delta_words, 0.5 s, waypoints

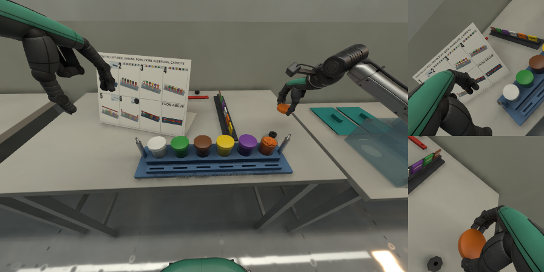R 320 288 463, 1 100 2, 1 -2 100, 51, tips 15 12 125, 24 77 125, 6 78 125, -10 42 56, -22 42 51. L -214 123 239, -1 100 0, -23 0 -97, 70, tips 14 -4 124, 23 -89 125, 6 -89 125, -10 -40 66, -21 -39 60. Base. Head -2 34. Camera 412, 0 70 72, 100 -1 0

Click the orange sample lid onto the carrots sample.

R left 78 up 16 near 115 ccw 14 close 15t502527495i499486497m500485496r500500501l501500500 L up 1 near 1 tipaway 0 open 1t500501500i500500500m500500500r500500499l500500500 E501499
